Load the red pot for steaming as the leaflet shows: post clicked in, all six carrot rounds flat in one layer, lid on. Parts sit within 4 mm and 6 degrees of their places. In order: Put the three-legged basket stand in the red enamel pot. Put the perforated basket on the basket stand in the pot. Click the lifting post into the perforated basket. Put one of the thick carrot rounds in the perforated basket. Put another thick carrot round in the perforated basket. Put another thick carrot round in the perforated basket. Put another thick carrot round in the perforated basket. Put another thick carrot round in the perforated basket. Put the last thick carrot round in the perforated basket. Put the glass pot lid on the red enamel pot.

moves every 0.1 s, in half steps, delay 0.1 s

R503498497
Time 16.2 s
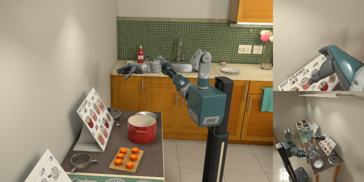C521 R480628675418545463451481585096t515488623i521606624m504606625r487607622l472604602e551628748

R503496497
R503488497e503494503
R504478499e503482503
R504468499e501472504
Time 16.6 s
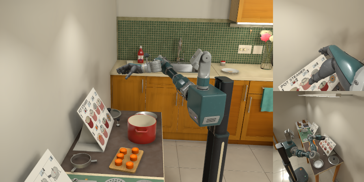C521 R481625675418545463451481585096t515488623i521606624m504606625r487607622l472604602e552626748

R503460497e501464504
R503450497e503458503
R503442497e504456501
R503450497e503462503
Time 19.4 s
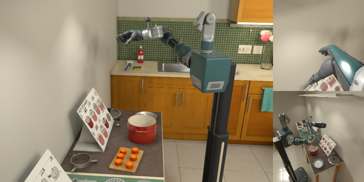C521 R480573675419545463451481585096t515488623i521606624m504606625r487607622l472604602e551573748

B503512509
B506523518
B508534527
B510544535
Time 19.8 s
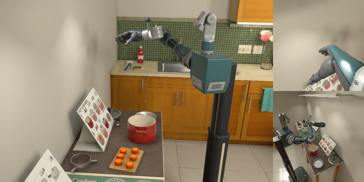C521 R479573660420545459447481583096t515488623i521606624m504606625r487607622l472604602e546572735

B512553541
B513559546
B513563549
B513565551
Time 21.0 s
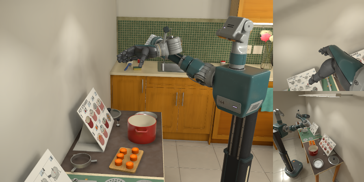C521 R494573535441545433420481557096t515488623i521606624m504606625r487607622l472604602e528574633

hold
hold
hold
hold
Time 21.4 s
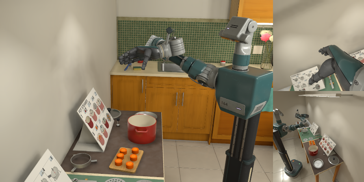C521 R495573534442545432420481556096t515488623i521606624m504606625r487607622l472604602e528574630

hold
hold
hold
hold
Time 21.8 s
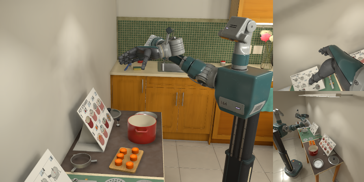C521 R495573532442545432419481556096t515488623i521606624m504606625r487607622l472604602e528573629

hold
hold
hold
Rt500497499i500504498m500501499
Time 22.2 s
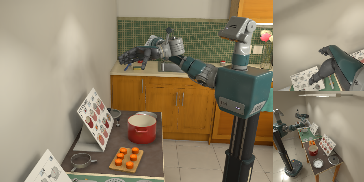C521 R495573533442545432419481556096t515488623i521606624m504606625r487607622l472604602e528573629

Rt500490495i500512494m500508496r500504498l500502499
Rt500482489i500517489m500513492r500512493l499507495
Rt501481487i500521485m500519487r500516490l499513490
Rt500486488i500515488m500513489r500516488l499515487
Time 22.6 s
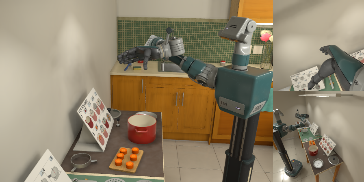C521 R495573533442545432419481556096t515471614i521621615m504619617r487617616l471610598e528573629

Ri500509492m500511491l498514486
Rt499497496r500508493
Rt500499498i500501498
Rl499503496
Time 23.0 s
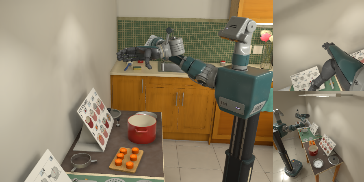C521 R495573533442545432419481556096t515464606i521630607m504630609r487629606l470622587e528573629

R502498501l499503496
R496498507503500503500r500501499
R486496518503500505500
R474496529506502507500
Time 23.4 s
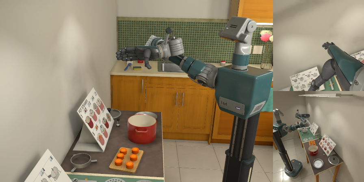C521 R493573535441545433420478556096t515464606i521630607m504630608r487631604l470623586e529575631

R465496540509502510500
R457500548512502514500e521538548
R451502560517504516500e526546553
R450506569519504518500e528560555
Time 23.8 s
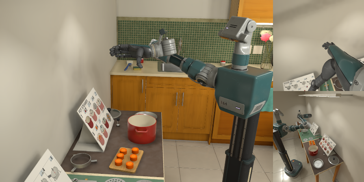C521 R483573546436545438423466555096t515464606i521630607m504630608r487631604l470623586e532582640

R445516576521506517500e528576555
R441526585524508514500e532584552
R440538594528510513500
R438550605531514509500
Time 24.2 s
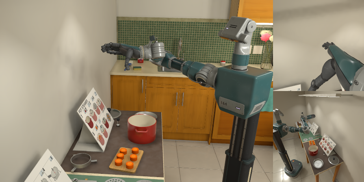C521 R468580568427549453432446550096t515464606i521630607m504630608r487631604l470623585e539599651

R436568613531520500500e536614526
R434588620530524490500e532624510
R437610617529524478500e525628492
R444634605528524466500e515624471
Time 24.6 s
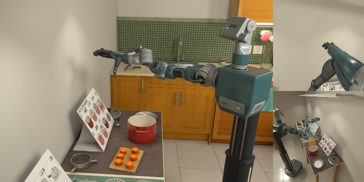C521 R455598591426563475434442548096t515464606i521630607m504630608r487631604l470624585e546623653

R456646579524518457500e505616453
R468652543521510451500e495604439
R480650509520500449500e488590429
R490640476518488450500e483578420
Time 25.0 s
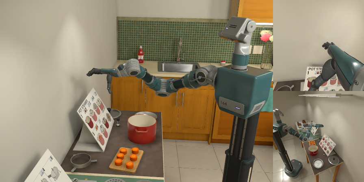C521 R448632603452587491420461545096t515464606i521630607m504630608r487631604l470624585e545646640

R499626449517480454500e482564416
R505606431514474459500e480552414
R509586421513472464500e479538419
R512568418511470470500e479528425
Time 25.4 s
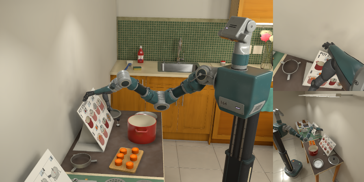C521 R449656589484599496405485526096t515464606i521630607m504630608r487631604l469624585e540657622

R513550422511472477500e483520432
R514534432508476482500e486512444
R513522447507480486500e489506455
R511514464504486491500e493504471
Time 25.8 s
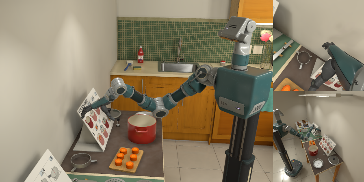C521 R451665574499600500400499507096t515464606i521630607m504630608r487631604l469624585e537661610

R507506480501492496500e496502485
hold
hold
hold
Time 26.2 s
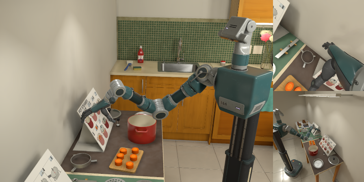C521 R452666572501600501400501503096t515464606i521630607m504630608r487631604l469624585e536661608

hold
R504496499
R506496499
R506496499
hold
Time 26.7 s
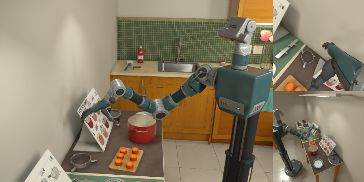C521 R452666572501600501400501503096t515464606i521630607m504630608r487631604l469624584e536661608

hold
R494498501t500503504i500496503m500496503r500496504l502496505
R482498503t500509508i500491508m500495504r500490508l502495506
R464500505t500509508i500491508m500495504r500495504l502495505
R447504510t500502503i500496504m500496504r500495504l501496504
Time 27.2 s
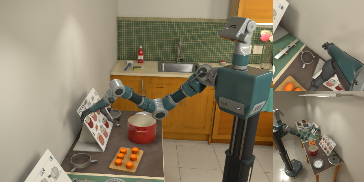C521 R449666572501600501400501503096t515469611i521624612m504626612r487625610l471620589e534659607

R429512512t500500501i500497502m500496504r500497503
R421522512500502502500t500499500m500496504r500497503
R429538512t500502501m500497502
R445552510t500501500i500498501
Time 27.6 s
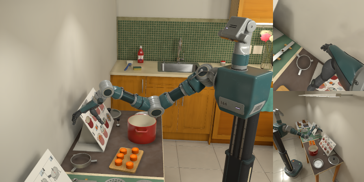C521 R433670574502600501400502504096t515471614i521620615m504621616r487621613l472617592e528653602

R469570506t500510505i500493503m500496501
R488584503503500503500t500501500i500499500m500499500
R500592500i500502499m500501500
R502596501500500502500
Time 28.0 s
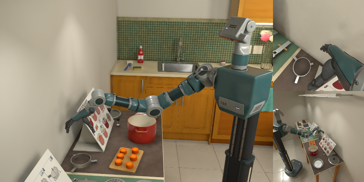C521 R427686576501600502400501504096t515476616i521616617m504619617r487621613l472617592e529655599

R504596501
R504594501
R504582501
R504566499
